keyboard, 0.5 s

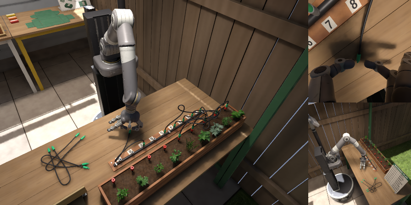R -117 1011 770, -9 100 -1, -100 -9 2, 24, tips 0 -25 157, 30 123 159, 0 22 160, -30 125 157. Base. Camera 1873, 3 70 71, 100 -4 0

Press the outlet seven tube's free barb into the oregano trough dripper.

> a2 f33 k3 e5 x11 thumb 0 4 1 middle 0 -6 0
